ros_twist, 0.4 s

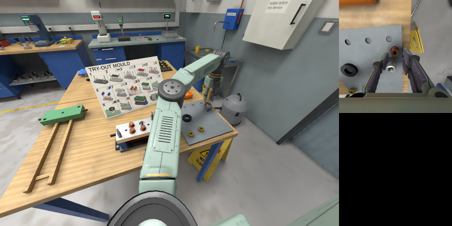R 715 -460 74, 0 0 -100, -7 -100 0, 36. Base. Camera 234 -27 495, 69 -24 -68, -33 -94 0

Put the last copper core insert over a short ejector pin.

twist: {linear: {x: -0.001, y: 0.002, z: -0.025}, angular: {x: 0.00, y: 0.00, z: 0.00}}
gripper: {position: 0.036}
cmd_vel: {linear: {x: 0.000, y: 0.000}, angular: {z: 0.000}}
